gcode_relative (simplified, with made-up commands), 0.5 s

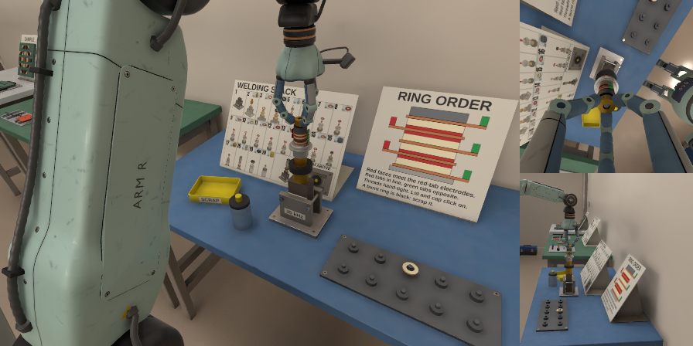R 483 51 293, 0 -1 -100, -99 11 0, 19, tips 0 -17 146, 15 9 146, -15 9 145. Base. Camera -42 -220 559, 66 50 -57, 55 -83 -8

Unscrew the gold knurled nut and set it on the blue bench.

G91 G1 X0.2 Y0.2 Z0.4 A0.0 B0.0 C-7.9 S21.1
M100 (thumb) 0.0 -21.1 10.0
M100 (index) 24.7 17.6 17.1
M100 (middle) -26.4 13.4 16.0
